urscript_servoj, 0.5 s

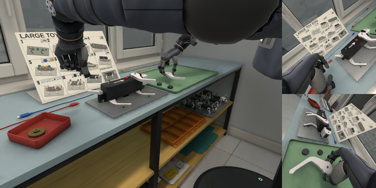R joints 74 78 -91 122 64 -43 23, 467 -276 777, 0 0 -100, 87 50 0, 35, tips 15 19 124, 24 69 125, 6 69 125, -10 40 59, -21 39 54. L joints 87 46 -85 72 106 -59 -17, 651 226 872, -11 -13 -99, -76 65 0, 12, tips 18 -28 107, 18 -66 108, 7 -43 74, -10 -40 66, -21 -39 60. Torso joints 563. Base. Camera 337 670 1024, 27 -89 -37, -96 -29 2
servoj([1.2957, 1.3547, -1.5808, 2.1275, 1.1257, -0.7518, 0.3988]) # right
rq_move(163) # right
set_thumb([0.015, 0.019, 0.124]) # right
set_index([0.024, 0.069, 0.125]) # right
set_middle([0.006, 0.069, 0.125]) # right
set_ring([-0.010, 0.040, 0.059]) # right
set_little([-0.021, 0.039, 0.054]) # right
servoj([1.5139, 0.7977, -1.4787, 1.2518, 1.8554, -1.0215, -0.2928]) # left
rq_move(224) # left
set_thumb([0.018, -0.028, 0.107]) # left
set_index([0.018, -0.066, 0.108]) # left
set_middle([0.007, -0.043, 0.074]) # left
set_ring([-0.010, -0.040, 0.066]) # left
set_little([-0.021, -0.039, 0.060]) # left
set_torso([0.563])
set_base([0.000, 0.000, 0.0000])

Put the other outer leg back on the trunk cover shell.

servoj([1.3077, 1.3562, -1.5695, 2.1342, 1.1461, -0.7714, 0.3932]) # right
rq_move(202) # right
set_thumb([0.016, 0.041, 0.119]) # right
set_index([0.023, 0.058, 0.123]) # right
set_middle([0.006, 0.059, 0.122]) # right
set_ring([-0.011, 0.042, 0.057]) # right
set_little([-0.021, 0.041, 0.051]) # right
servoj([1.5128, 0.7964, -1.4788, 1.2522, 1.8541, -1.0201, -0.2914]) # left
set_index([0.017, -0.066, 0.108]) # left
set_middle([0.007, -0.043, 0.075]) # left
set_little([-0.021, -0.039, 0.059]) # left
set_base([0.000, 0.000, -0.0002])
